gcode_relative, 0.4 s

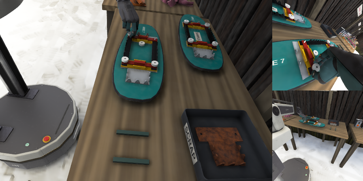R 649 115 918, 0 1 -100, 60 -80 -1, 19, tips 15 30 122, 25 63 123, 6 65 123, -8 28 65, -17 31 57. Base. Camera 705 -640 1338, 1 68 -73, 99 10 10

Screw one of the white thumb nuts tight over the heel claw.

G91 G1 X0.1 Y-1.0 Z0.1 A-0.3 B-0.4 C-49.7 S4.5
